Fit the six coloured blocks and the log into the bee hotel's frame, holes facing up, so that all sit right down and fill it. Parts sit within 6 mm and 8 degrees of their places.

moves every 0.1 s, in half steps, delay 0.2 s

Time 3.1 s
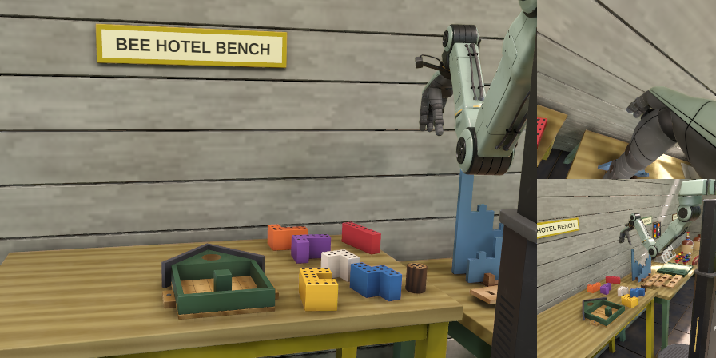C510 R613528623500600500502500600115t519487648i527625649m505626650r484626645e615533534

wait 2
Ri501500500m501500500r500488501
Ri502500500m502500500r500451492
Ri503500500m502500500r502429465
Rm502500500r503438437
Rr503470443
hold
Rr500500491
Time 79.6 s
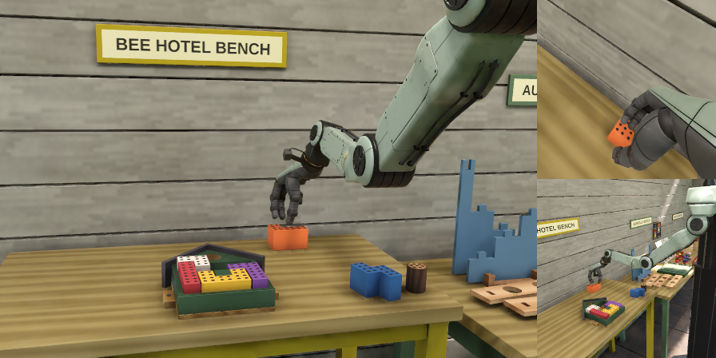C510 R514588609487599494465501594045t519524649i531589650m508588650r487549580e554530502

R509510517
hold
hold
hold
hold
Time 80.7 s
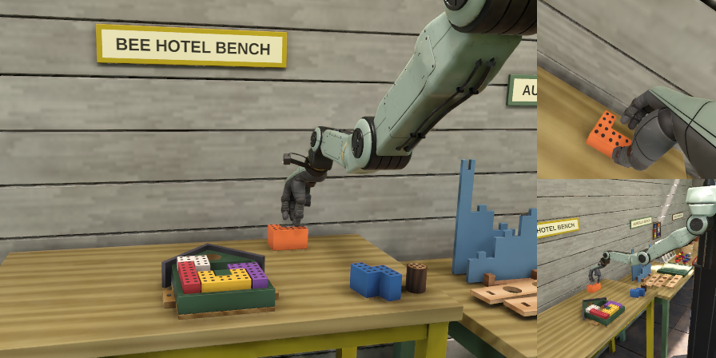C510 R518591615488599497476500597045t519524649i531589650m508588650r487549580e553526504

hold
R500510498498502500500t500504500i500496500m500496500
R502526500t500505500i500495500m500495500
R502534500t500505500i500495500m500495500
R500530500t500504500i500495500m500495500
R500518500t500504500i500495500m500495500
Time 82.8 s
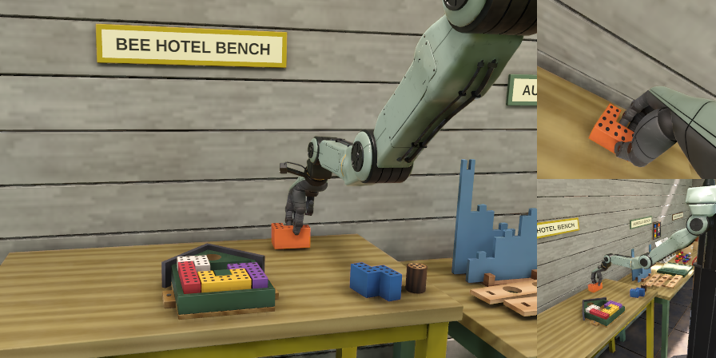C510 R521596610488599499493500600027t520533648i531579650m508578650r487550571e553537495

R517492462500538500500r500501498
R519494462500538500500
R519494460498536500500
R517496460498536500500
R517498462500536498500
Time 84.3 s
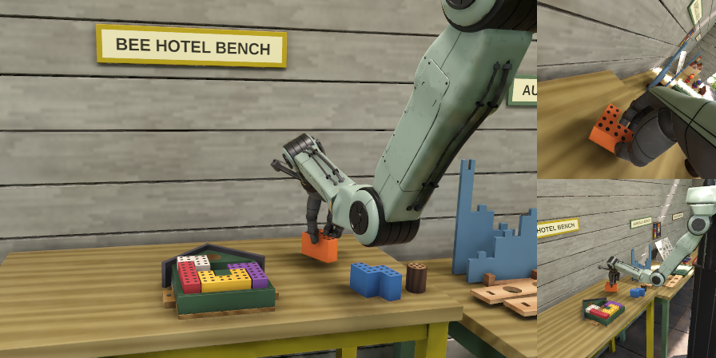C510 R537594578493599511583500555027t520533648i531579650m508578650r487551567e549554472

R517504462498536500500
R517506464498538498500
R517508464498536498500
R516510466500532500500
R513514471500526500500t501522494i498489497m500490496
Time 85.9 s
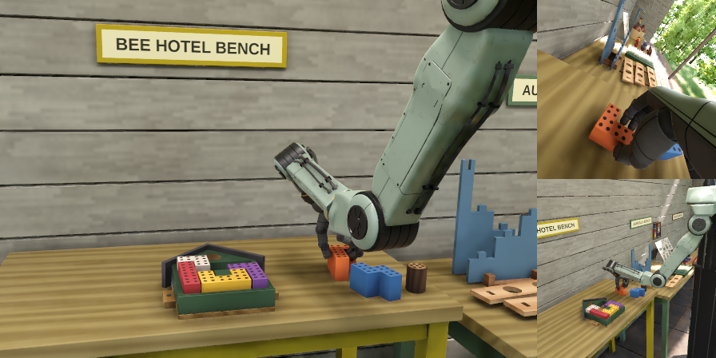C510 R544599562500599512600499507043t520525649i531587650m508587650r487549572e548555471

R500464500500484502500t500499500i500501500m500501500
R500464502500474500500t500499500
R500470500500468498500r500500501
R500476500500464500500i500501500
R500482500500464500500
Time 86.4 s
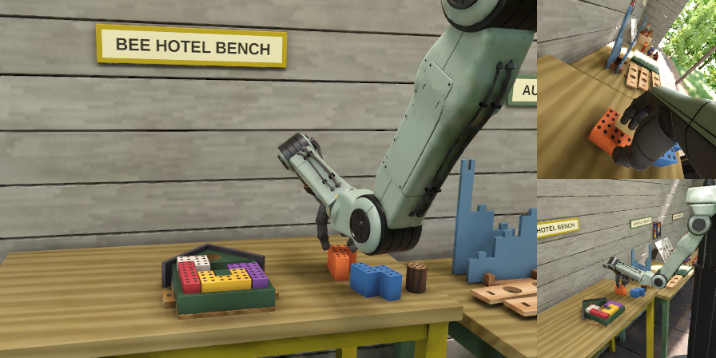C510 R544592562497599512598500522045t520524649i531588650m508588650r487549579e550557467

R502490500500464500500
R502492502502464500500
R500494502502464500500
R500498502500464500500
R500498502500464502500
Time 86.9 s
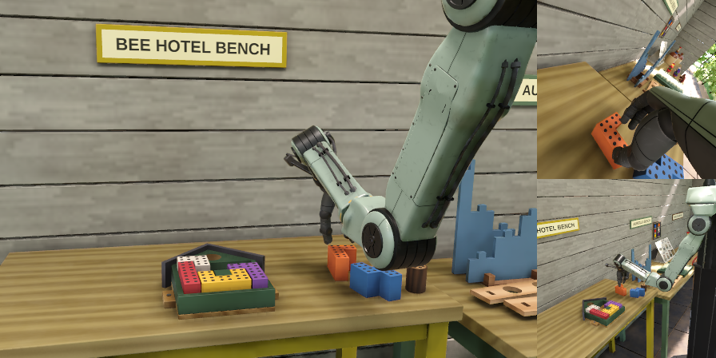C510 R544588562494599510584500555046t520524649i531589650m508588650r487548580e554561460

R502500500500464502500
R500500500500464500500
R500500502500464500500
R500498502502464502500
R500500502502464502500
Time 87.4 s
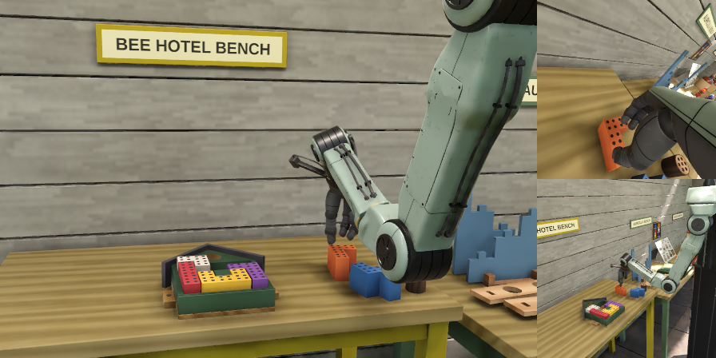C510 R544588563491599507559500581046t520524649i531589650m508588650r487548580e559564455

R500500500500464500500
R500500502500464500500
R500500502500464500500
R500500502500464500500
R500500502500464502500
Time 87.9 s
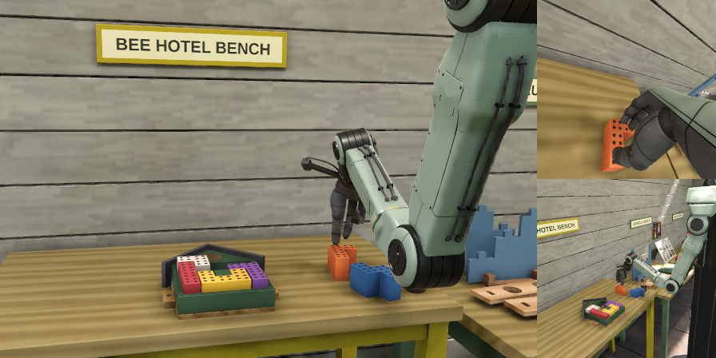C510 R544588563489599503527500596046t520524649i531589650m508588650r487548580e563565453

R500500502500464502500
R500500500500464500500
R500500502500464500500
R500500502500464500500
R500500502500464500500
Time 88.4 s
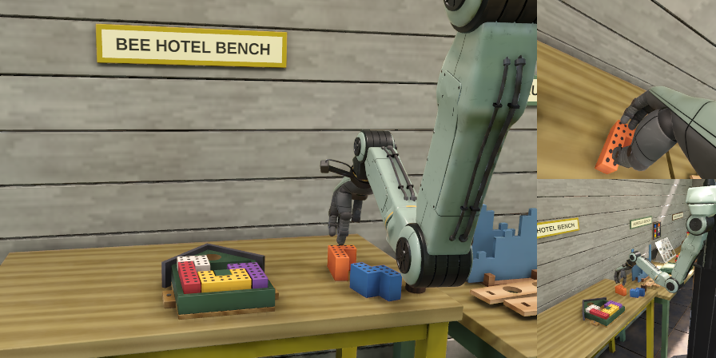C510 R544588563488599499492500600046t520524649i531589650m508588650r487548580e566564456

R500500500500464502500
R500500500498462502500
R500500502500462500500
R498500502500464500500
R500500502500466500500
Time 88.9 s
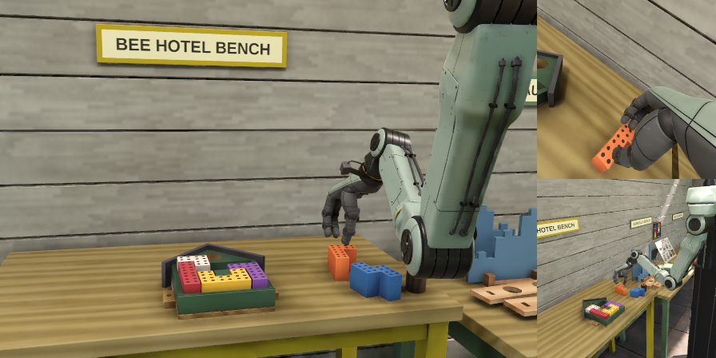C510 R544588563489599495457500590046t520524649i531589650m508588650r487548580e569562462

R500500502500464500500
R500500502498464500500
R498500502498464500500
R498502500500464500500
R498502500500464500500
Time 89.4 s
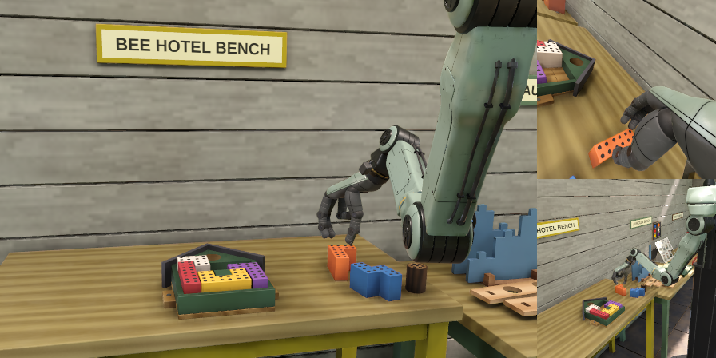C510 R544588564492599491428500570046t520524649i531589650m508588650r487548580e571558471

R500502500500464500500
R500500502500464500500
R500502502498464500500
R498502502498464500500
R498502500500464500500
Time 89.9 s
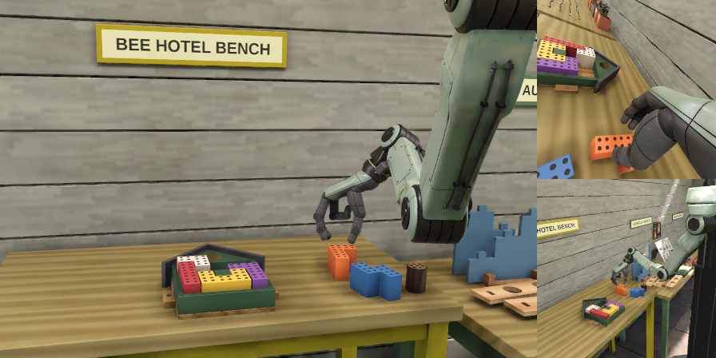C510 R543589564496599489408500540046t520524649i531589650m508588650r487548580e572551481

R498502500500464500500
R500504500500464500500
R500506500500466500500
R498506500500472500500
R498506500500480500500
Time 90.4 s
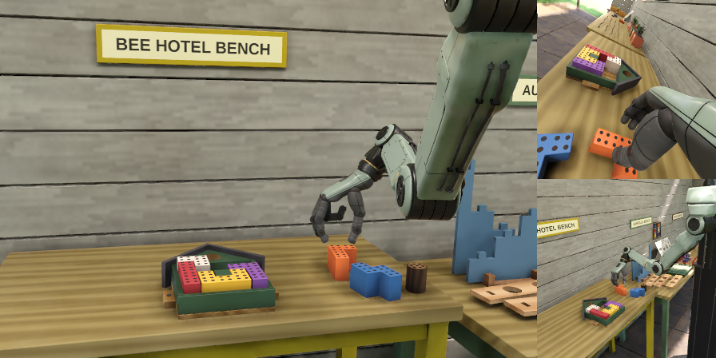C510 R543590564499599488400500505046t520524649i531589650m508588650r487548580e572544490

hold
R500502500500498500500
R500500500
hold
R500502500t500502500i500498500m500497500
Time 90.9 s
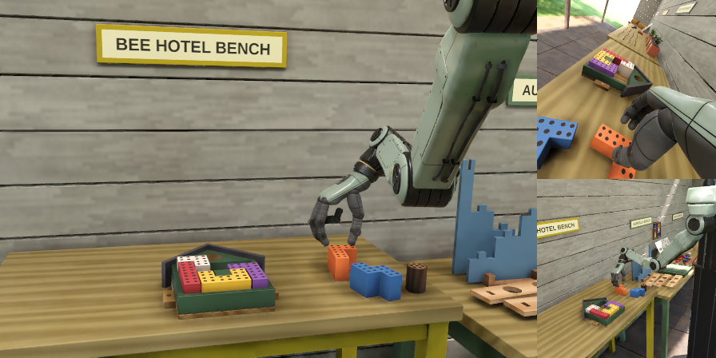C510 R543591564501599488400500493046t520524649i531589650m508588650r487548580e571541493

R500518502t500505500i500495500m500494500
R500534502t500505500i500495500
R500534502t500505500i500494500m500494500
R500524500t500504500i500494500m500494500
R500514500t500504500i500494500m500494500
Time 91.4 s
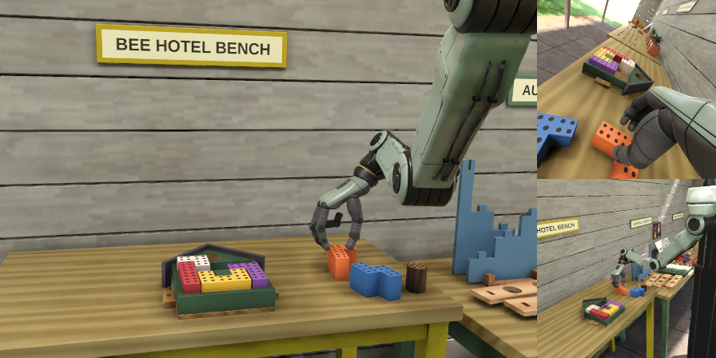C510 R543596565501599488400500493036t520528649i531584650m508583650r487548580e571541493

Rt500499500i500494500m500494500
R500502500t500501500i500499500m500498499
Rt501512497i499495498m500495497r500500499
Rt502525494i499492497m500491496r500500496
Rt503532490i498487496m499487495
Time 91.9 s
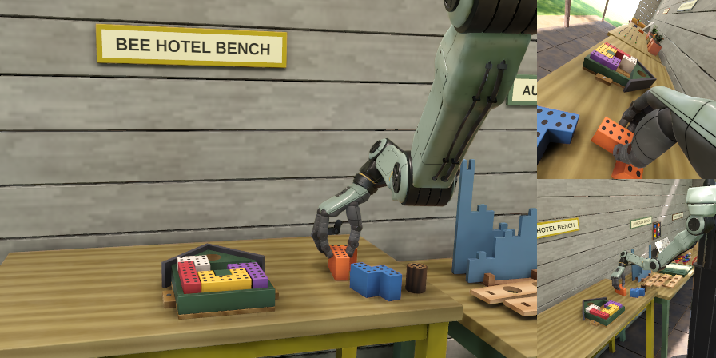C510 R543599565501599488400500493030t520528649i531578650m508577650r487548580e571541493

Rt502530491m499487495r500500496
Ri498486496m499486495r500500497
R500496498r500500497
R495476497500504500500r500500497
R487450496500508500500r500501497
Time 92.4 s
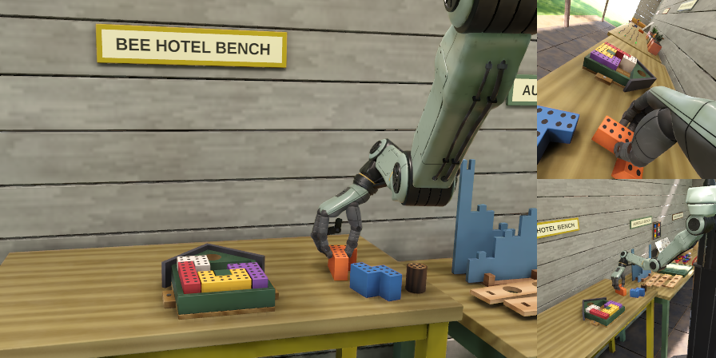C510 R543599565501599488400500493027t520532649i530578650m508577650r487548574e571541493

R472434491500518500500
R456430484500528500500m500486494r500501497
R448442482500534500500
R444456482500534500500
R444468482498536500500r500501498
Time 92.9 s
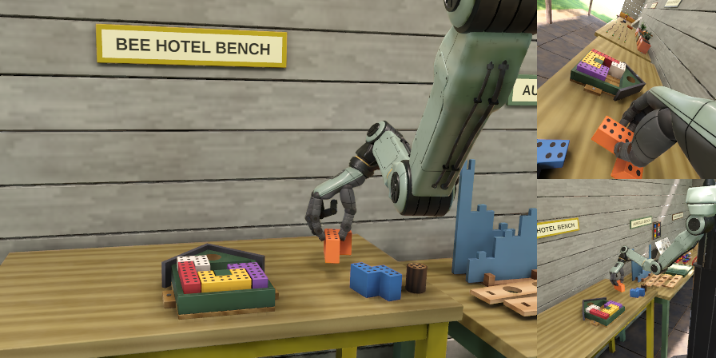C510 R536584563499599488401500510027t520532649i530578650m508577650r487550570e568547486

R444476482498536500500
R443482480500536500500
R443486480500536500500
R443492480500536502500
R443496480500536502500
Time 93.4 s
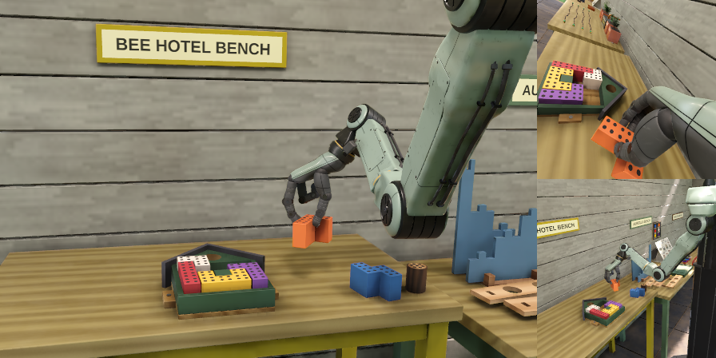C510 R520577558495599489410501544027t520532649i530578650m509577650r487551568e562554476

R443498480500536500500
R444498482500536500500
R443500480502536500500
R443500480502536500500
R443502480500536500500
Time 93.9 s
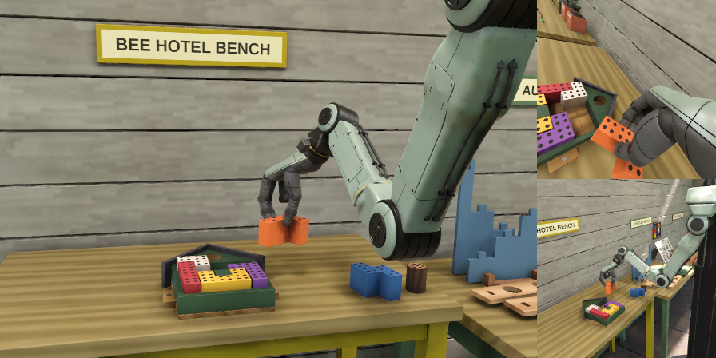C510 R503576553491599491431500573027t520532649i530578650m509577650r487551568e555559465

R444502482500536500500
R443504480500536500500
R443504480500534500500
R450506481502530500500
R459508486502526500500
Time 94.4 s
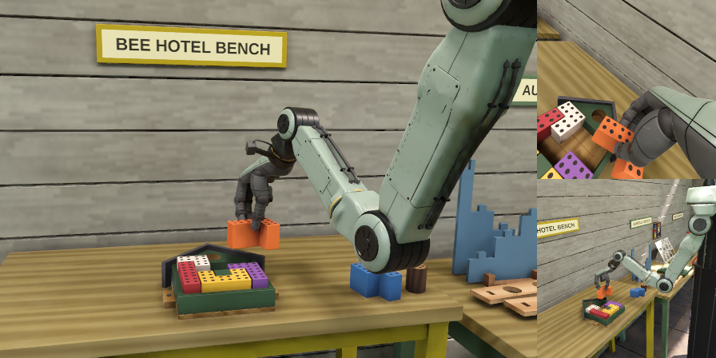C510 R487577548489599495461501592027t520532649i530578650m509577650r487551568e547561459

R476512492500516500500
R491512498
R500508500
R502502500
hold
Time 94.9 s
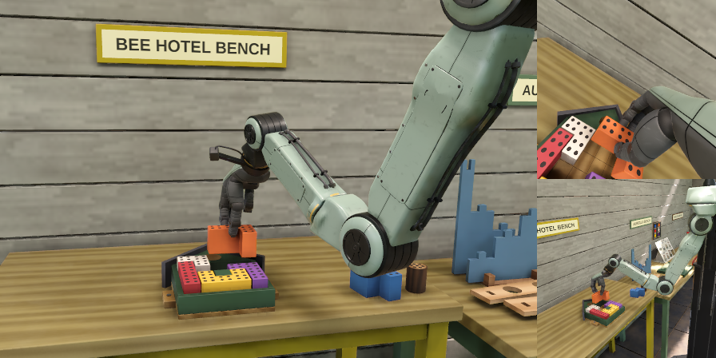C510 R480580545489599497476500597027t520532649i530578650m509577650r487551568e544561456

hold
hold
hold
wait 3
R502508500502500498500
R502520498504498497500
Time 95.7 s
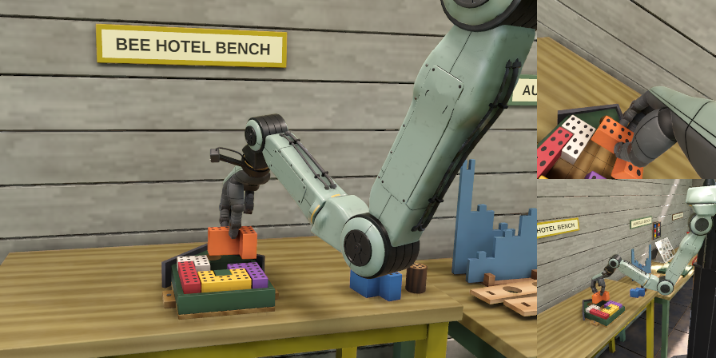C510 R480580545489599497476500597027t520532649i530578650m509577650r487551568e544561456

R497524494
R494520491
R497520494
R500522498
R502526500
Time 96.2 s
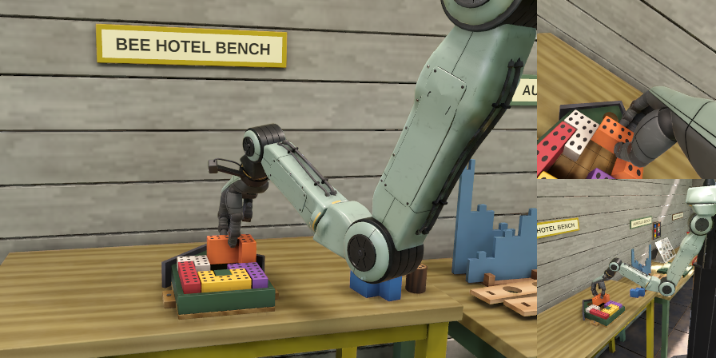C510 R479586544490599498475499597027t520532649i530578650m509577650r487551568e545562454

R500530500
R503532504
R503530506t502523494i499490497m499489496r500501500
R503522504t501508498i500497499m500496498
Rt500499500i500501500m500501500r500499500
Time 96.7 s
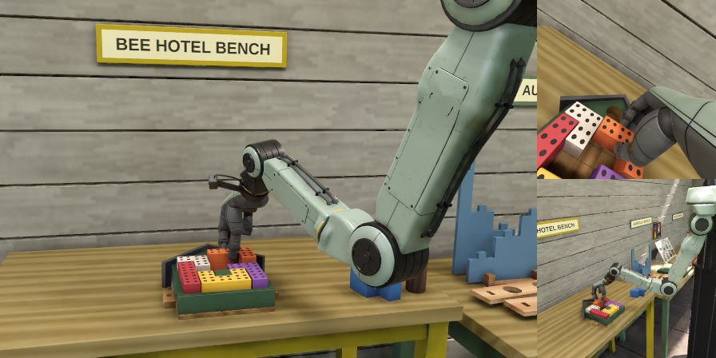C510 R480595545490599498475499597027t520531649i530578650m509577650r487551567e547563452

R500502500r500499500
Ri500501500m500501500
Rt500500499i500501500m500501500
Rt500498500i500503500m500503500
Rt500494500i500506500m500508500r500499503
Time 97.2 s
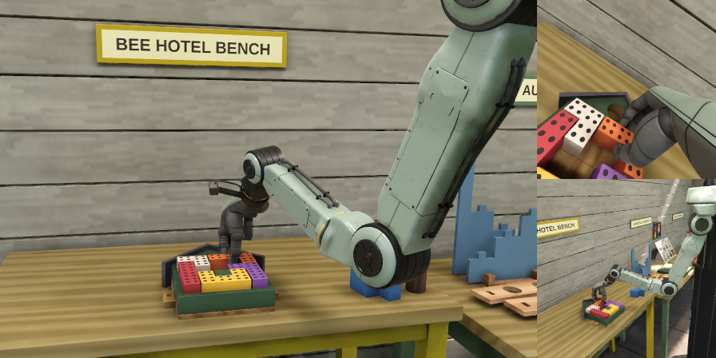C510 R480596545490599498475499597032t520529649i531580650m509580650r487550568e547563452

Rt500494500i500507500r500499506
Rt500497500r500497508
R502496500t500502500i500501500m499500500r500499507
R510478498t500499500i500503500m499503499r500500506
R524458497500498498500t500495500i500506500m500506499
R554452494500496498500t500491500i500510500m500510500r500500503
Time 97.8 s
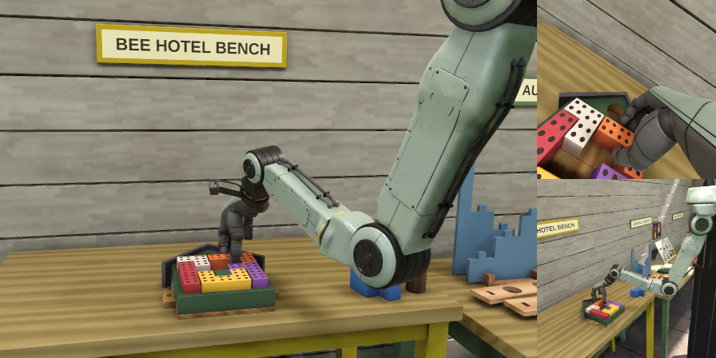C510 R480595545490599498475499597043t520525649i531586650m508587650r487548576e548563452

R580458491499494496500t500489500i500511500m500511500
R595476488501494496500t500489500i500511500m500511500
R604492488501494496500t500490500i500510500m500510500
R606500488499492494500t500493500
R604500488499492494500
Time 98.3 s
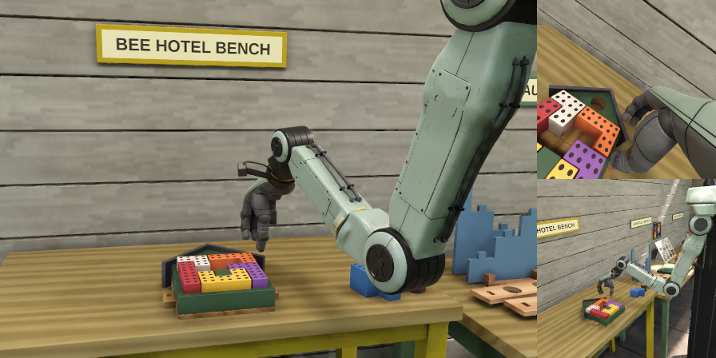C510 R499585543492600499470498596070t519512649i531601650m508601650r487548580e556566447

R604502488501494496500
R606504488501494496500
R605504486499494494500
R603506486499494494500
R600512489501494494500
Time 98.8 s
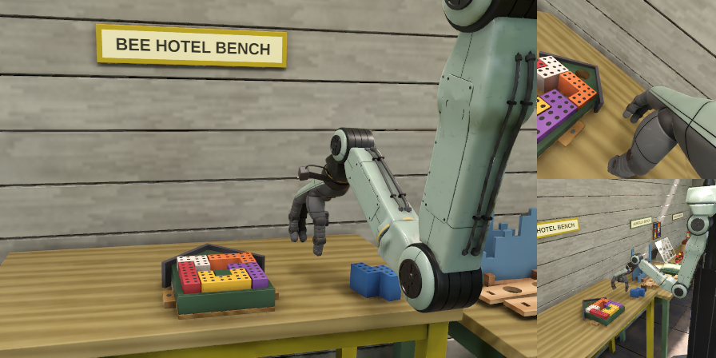C510 R529586539496600499464499593080t519507649i531606650m508606650r487548580e566569438

R594518490501494494500
R574522492499496496500
R548524493500498498500
R522514498
hold
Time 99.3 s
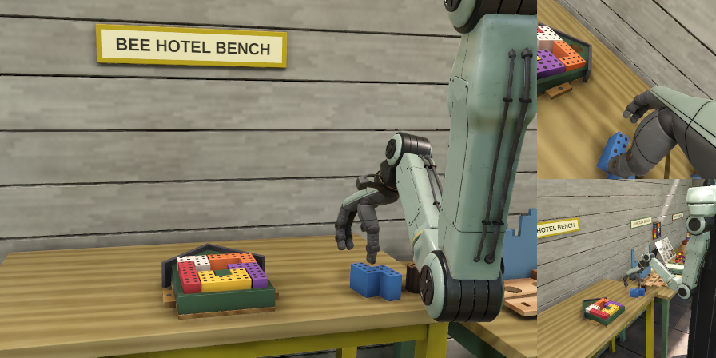C510 R553590536499600500459500591080t519507649i531606650m508606650r487548580e570570432

R500500500500500498500
hold
R500502500
R498516502
R498532502500498498500t500503500i500498500m500498500
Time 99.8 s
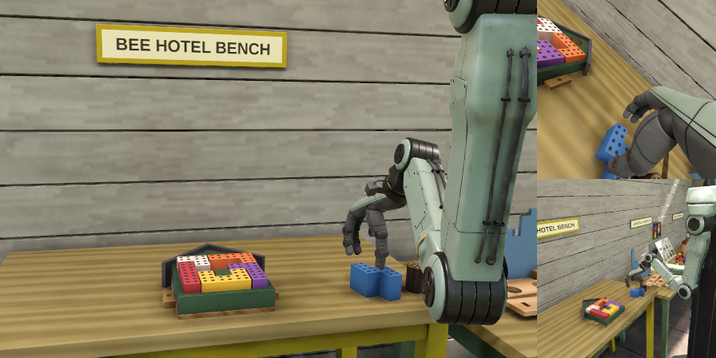C510 R555591536500600500459500591080t519507649i531606650m508606650r487548580e570570432

R500530500t500506500i500495500m500495500
R500518500
R500510500t500505500i500495500m500495500
R500506498t500504500i500495500m500495500
Rt500504500i500495500m500495500
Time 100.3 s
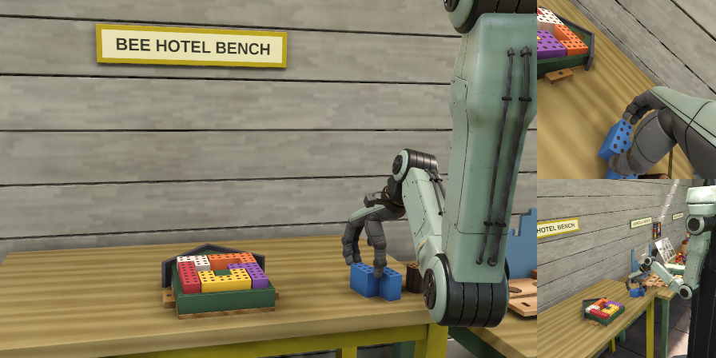C510 R555598536501600499458501591069t520512649i531601650m508601650r487548580e570570430

Rt500504500i500495500m500495500
Rt500504500i500498500m500498500
Rt501516498i499494499m500494498r500501497
R500496500t502527496i499489499m500489497r500500496
R494474499500498500500t502530495i499486499m500487497
R484450499500492500500t502530495i499484498m499484497r500500497
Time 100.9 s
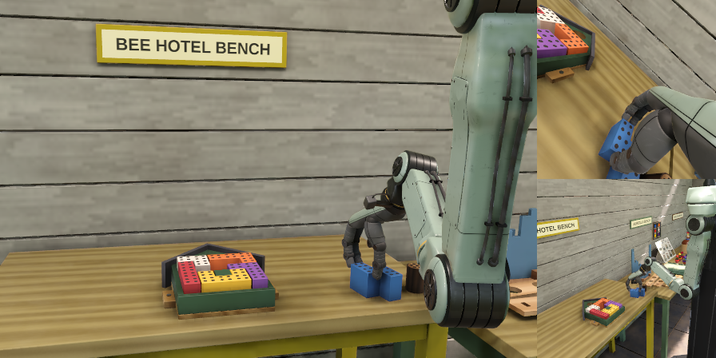C510 R555598536501600500458501591062t520516649i530597650m508597650r487549577e570570430

R462436495500482500500i499483498r500500497
R442430493500472500500r500500497
R429438491500466500500t502531494i499484498r500500497
R425454490498464500500r500501497
R422466489498464502500
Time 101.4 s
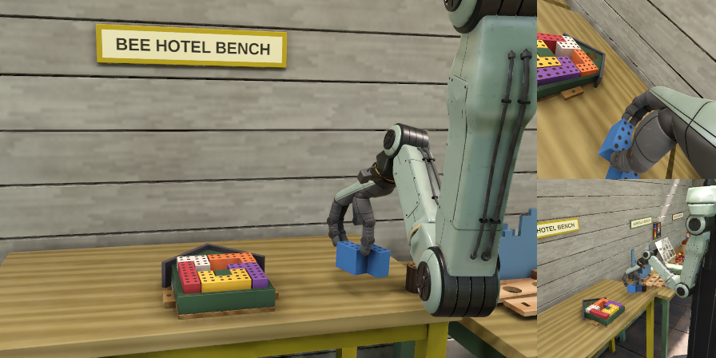C510 R543582535501600501441500581061t520516649i531596650m508596650r487548573e568569439

R424474488498464502500r500501497
R424482488498464500500
R422486489500464500500
R422492489500462502500r500501498
R425496490498464502500
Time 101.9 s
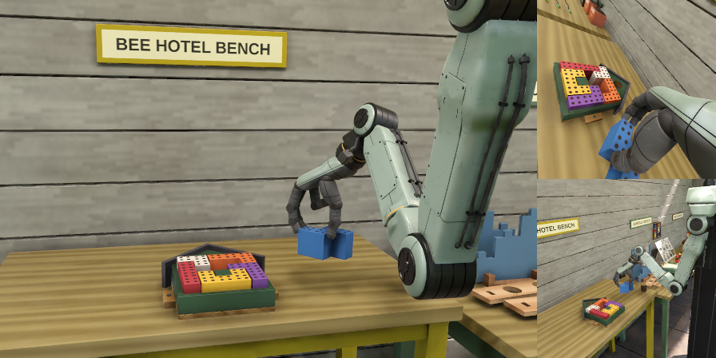C510 R521575531502600500417501555061t520516649i531596650m508596650r487550569e564566450

R425498490498464502500
R422498489498464502500
R422500489500464500500
R424502488500464500500
R424502488498464502500
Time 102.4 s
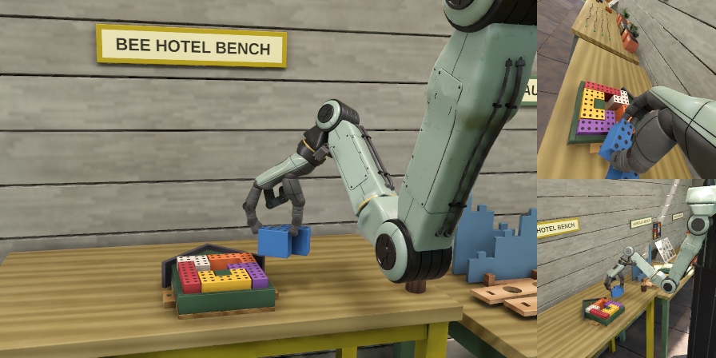C510 R500575529501600500403501523061t520516649i531596650m508596650r487551568e556562458

R425500490500464502500
R423502490500464502500
R425504490500466502500
R435506490500470502500
R447508492500474502500
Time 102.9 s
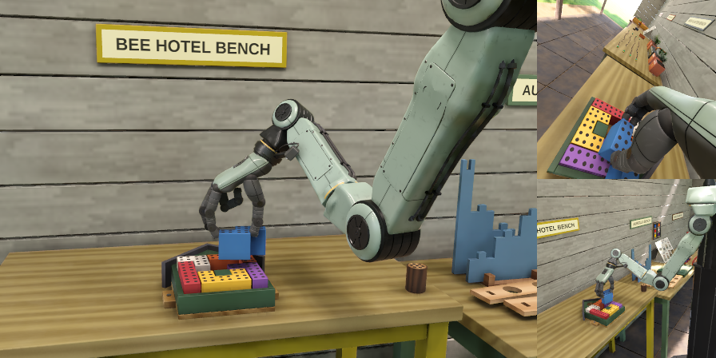C510 R478576526501600500401501488061t520516649i531596650m508596650r487551568e545556467

R471512495500486502500
R491512498
R502506500500500500500
R502500500
hold
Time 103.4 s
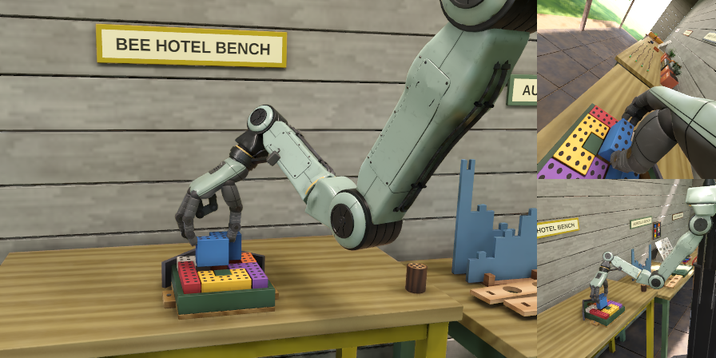C510 R471579525501600500403501476061t520516649i531596650m508596650r487551568e541554469

hold
R500500500502500502500
R500504498506500501500
R500506498508500500500
R500508498
R502510500
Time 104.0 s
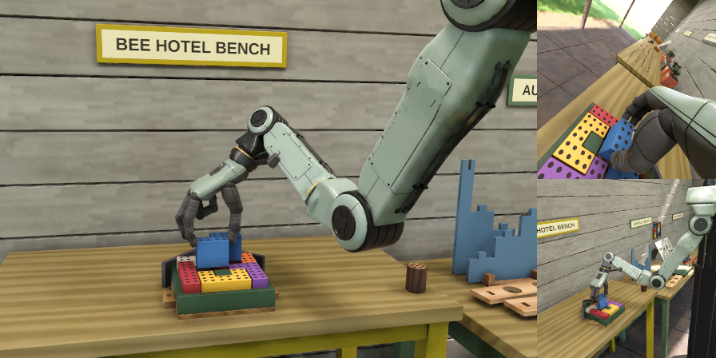C510 R471580525500600503403501476061t520516649i531596650m508596650r487551568e541555468

R500510500
R500510500
R500510500
R500508500
R502508500
